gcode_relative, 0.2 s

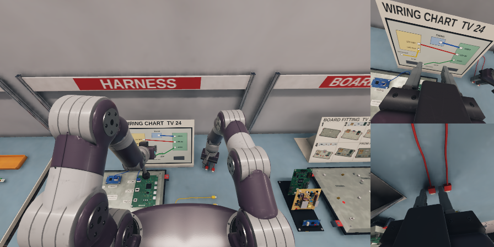R 428 -140 22, -22 8 -97, -33 -95 0, 32. L 416 170 258, 67 0 -74, 1 -100 0, 50. Base. Camera 21 -1 899, 65 -1 -76, -1 -100 0

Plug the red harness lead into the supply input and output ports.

T1 G91 G1 X-0.3 Y0.0 Z-4.7
